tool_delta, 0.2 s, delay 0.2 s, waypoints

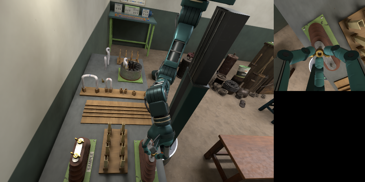R 156 530 262, -1 99 -16, -53 13 84, 19, tips 0 -19 152, 17 10 153, -13 8 154. Base. Camera 699, 10 64 76, 99 -16 0

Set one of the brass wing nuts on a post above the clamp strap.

R500501507500500500486t500501499i499500499m504498499 B500500500
